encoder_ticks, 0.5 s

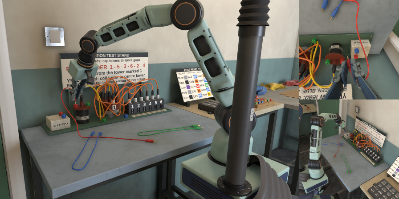R joints -55 23 -20 88 -18 40 35, 584 339 167, 59 5 -80, -22 97 -10, 11. Torso joints 163. Base. Camera -398 655 387, 79 -57 -23, -58 -81 2
1425,2306,1823,3054,1840,2505,2444,11,163,0,0,2048

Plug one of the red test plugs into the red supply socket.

1454,2424,1809,2992,1842,2352,2524,0,163,0,0,2048
